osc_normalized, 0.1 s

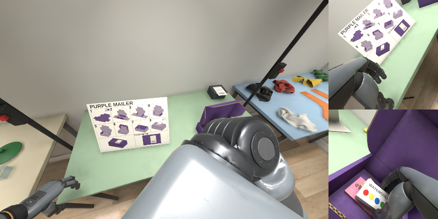R 73 -564 48, 3 -1 -100, 86 -50 3, 47, tips 16 12 124, 26 75 125, 6 75 125, -14 43 56. L 408 149 126, 0 0 -100, -47 88 0, 48, tips 17 -14 124, 26 -79 124, 6 -79 125, -13 -40 66. Base. Head -51 48. Camera 100 -61 667, 42 -52 -74, -77 -63 0

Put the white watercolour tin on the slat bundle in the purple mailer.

[-0.001, 0.000, -0.011, 0.000, 0.000, 0.000, 0.34, 0.000, 0.000, 0.000, 0.000, 0.000, 0.000, 0.000, 0.000, 0.000, 0.000, 0.000, 0.000, 0.000, 0.000, 0.000, 0.000, 0.000, 0.000, 0.00, 0.000, 0.000, 0.000, 0.000, 0.000, 0.000, 0.000, 0.000, 0.000, 0.000, 0.000, 0.000, 0.000, 0.000, 0.000, 0.000, 0.000]
